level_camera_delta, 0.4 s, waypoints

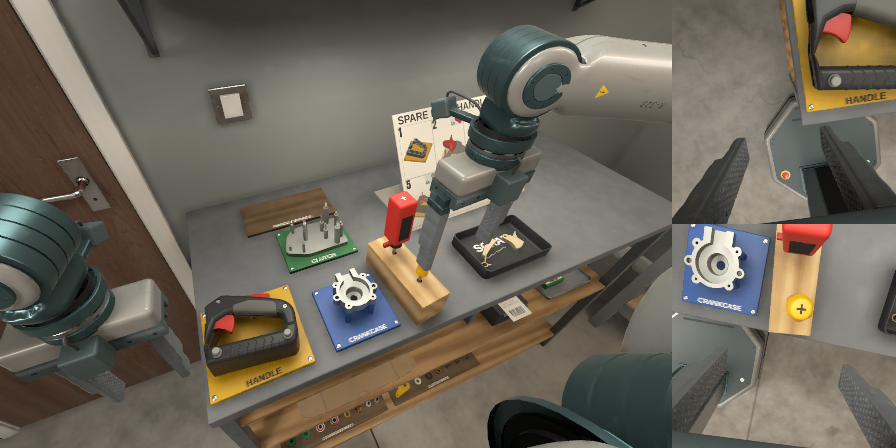R 188 364 323, 1 100 0, 90 0 44, 110. L -249 438 154, 0 100 0, 92 0 38, 71. Base. Head -24 44. Camera 595, 0 70 72, 100 0 0

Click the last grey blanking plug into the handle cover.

done
